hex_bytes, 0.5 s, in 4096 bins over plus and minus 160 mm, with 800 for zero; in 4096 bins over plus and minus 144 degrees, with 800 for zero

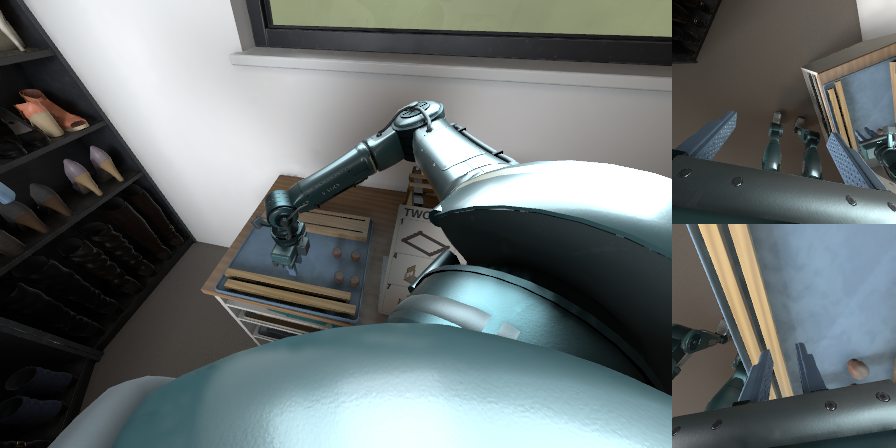R -110 520 332, 1 100 0, 21 0 98, 29. L -458 175 177, 0 100 0, 74 0 67, 110. Base. Head -42 47. Camera 610, 0 73 68, 100 0 0

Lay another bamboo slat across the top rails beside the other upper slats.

95072697B800800800BDA800800800800800800000800800800800800
